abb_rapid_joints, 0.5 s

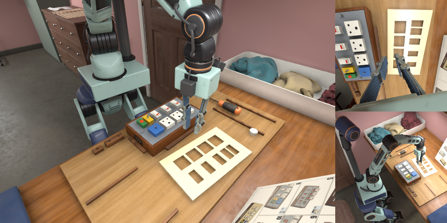R joints 11 26 25 102 -13 55 -88, 505 70 908, 0 0 -100, 95 30 0, 25. Torso joints 281. Base. Camera 802 -225 1278, -65 45 -61, 58 82 -1
MoveAbsJ [11.5,26.4,25.2,102.2,-13.4,54.7,-88.5], vmax, fine, tool0;
g_MoveTo 25.0;
Set_torso [280.8];
Set_base [0.0,0.0,0.0];

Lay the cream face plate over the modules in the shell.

MoveAbsJ [15.6,34.7,33.9,96.8,-22.7,55.6,-127.1], vmax, fine, tool0;
Set_base [-0.1,-0.2,0.0];
